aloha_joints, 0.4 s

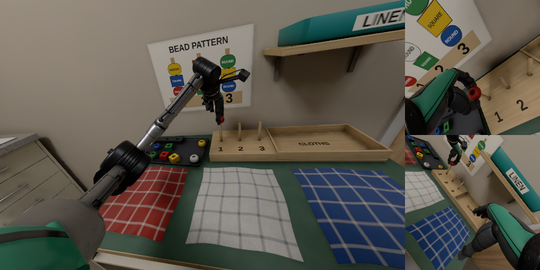R joints 99 55 -42 107 -90 92 -173, 515 -189 265, 9 0 -100, 74 67 7, 96, tips 15 -12 123, 21 106 124, 4 106 125, -13 107 122, -28 104 102. L joints 85 39 -39 88 38 -102 43, 658 277 150, -1 1 -100, -93 -36 1, 30, tips 15 -25 124, 24 -71 125, 6 -68 125, -10 -42 56, -22 -42 51. Torso joints 141. Base. Head 32 17. Camera 200 49 381, 71 50 -50, 51 -85 -14
[1.482, 0.672, -0.681, 1.538, 0.666, -1.775, 0.757, 0.31, 0.015, -0.025, 0.124, 0.024, -0.071, 0.125, 0.006, -0.068, 0.125, -0.010, -0.042, 0.056, -0.022, -0.042, 0.051, 1.731, 0.965, -0.726, 1.875, -1.562, 1.610, -3.015, 1.00, 0.015, -0.012, 0.123, 0.021, 0.106, 0.124, 0.004, 0.106, 0.125, -0.013, 0.107, 0.122, -0.028, 0.104, 0.102, 0.141, 0.000, 0.000, 0.000, 0.551, 0.299]

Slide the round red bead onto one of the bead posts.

[1.457, 0.678, -0.681, 1.549, 0.660, -1.760, 0.765, 0.16, 0.015, -0.033, 0.122, 0.023, -0.066, 0.124, 0.006, -0.065, 0.124, -0.011, -0.042, 0.056, -0.021, -0.041, 0.052, 1.731, 0.965, -0.726, 1.875, -1.562, 1.610, -3.015, 1.00, 0.015, -0.012, 0.123, 0.021, 0.106, 0.124, 0.004, 0.106, 0.125, -0.013, 0.107, 0.122, -0.028, 0.104, 0.102, 0.141, 0.000, 0.000, 0.000, 0.551, 0.299]
